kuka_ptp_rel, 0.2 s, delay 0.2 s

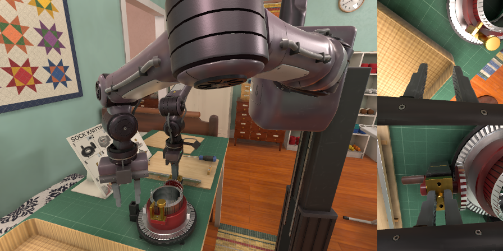R joints 84 12 -110 93 -69 -8 -6, 412 -8 124, 0 0 -100, 5 100 0, 11. L joints 102 50 -116 99 -72 5 -110, 486 262 217, 0 0 -100, -93 -37 0, 36. Torso joints 906. Base. Camera 284 657 560, 11 -94 -32, -99 -11 0

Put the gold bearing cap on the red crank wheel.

R: PTP_REL {A1 -0.48, A2 -0.14, A3 -0.32, A4 -0.30, A5 0.43, A6 -0.38, A7 -0.15}
R: GRIP(0.0)
